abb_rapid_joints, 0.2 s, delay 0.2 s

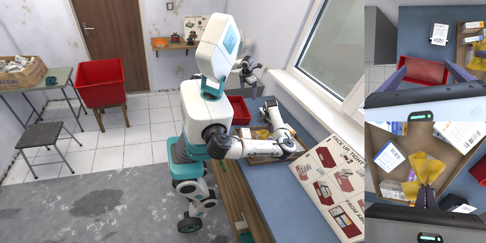R joints 79 6 -84 83 -121 85 -114, 541 52 78, 37 7 -93, -18 98 0, 3. L joints 65 59 -40 118 -107 112 56, 462 321 209, 31 6 -95, 19 -98 0, 128. Torso joints 335. Base. Camera -185 -707 955, 12 72 -68, 99 -15 1
T_ROB_R: MoveAbsJ [79.1,5.6,-83.6,82.5,-121.3,84.6,-114.1], vmax, fine, tool0;
T_ROB_R: g_MoveTo 3.4;
T_ROB_L: MoveAbsJ [64.6,58.6,-39.6,117.6,-107.1,111.8,56.4], vmax, fine, tool0;
T_ROB_L: g_MoveTo 128.0;
Set_torso [334.7];
Set_base [0.0,0.0,0.0];

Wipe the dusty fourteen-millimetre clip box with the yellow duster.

T_ROB_R: MoveAbsJ [80.0,4.1,-83.3,74.1,-120.1,81.5,-120.3], vmax, fine, tool0;
T_ROB_R: g_MoveTo 1.0;
T_ROB_L: MoveAbsJ [64.6,58.6,-39.6,117.4,-107.1,111.7,56.4], vmax, fine, tool0;
